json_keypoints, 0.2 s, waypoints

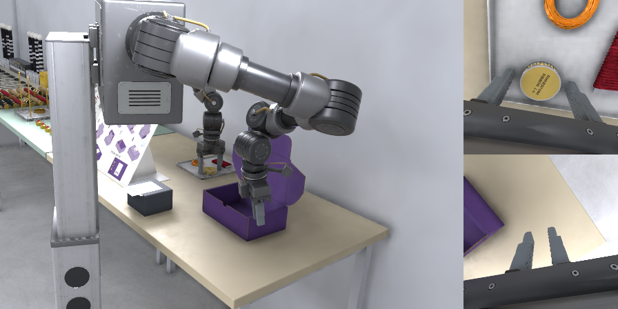R 357 -138 142, 18 4 -98, -6 -100 -5, 24. L 405 552 19, 0 0 -100, 94 34 0, 82. Base. Camera -88 -1226 716, 29 90 -32, 95 -29 6
{"right": {"points": [336.3, -143.0, 259.7, 358.6, -116.2, 142.8, 356.2, -159.7, 140.5]}, "left": {"points": [405.2, 552.8, 139.0, 453.0, 569.5, 18.8, 357.1, 535.0, 19.1]}, "base": [0.0, 0.0, 0.000]}

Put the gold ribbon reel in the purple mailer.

{"right": {"points": [336.4, -143.0, 260.2, 358.7, -116.2, 143.3, 356.2, -159.6, 141.0]}, "left": {"points": [405.2, 552.5, 139.5, 439.4, 564.2, 19.4, 370.8, 539.6, 19.6]}}
